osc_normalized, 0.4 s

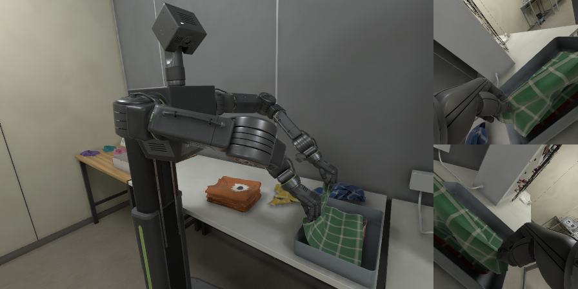R 487 81 127, 9 3 -100, 98 -18 9, 0, tips 15 34 105, 19 43 106, 5 40 105, -10 38 102, -23 40 92. L 534 305 138, 8 -2 -100, -97 21 -9, 0, tips 13 -42 104, 18 -48 107, 3 -37 105, -11 -38 102, -23 -40 91. Base. Camera 514 -581 547, -46 85 -25, 88 47 -6

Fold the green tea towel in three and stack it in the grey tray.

[0.201, -0.041, -0.116, 0.000, 0.000, 0.000, 1.00, 0.000, 0.000, 0.000, 0.000, 0.000, 0.000, 0.000, 0.000, 0.000, 0.000, 0.000, 0.000, 0.000, 0.000, 0.000, 0.228, -0.048, -0.137, 0.000, 0.000, 0.000, 1.00, 0.000, 0.000, 0.000, 0.000, 0.000, 0.000, 0.000, 0.000, 0.000, 0.000, 0.000, 0.000, 0.000, 0.000, 0.000, 0.000, 0.000, 0.000]
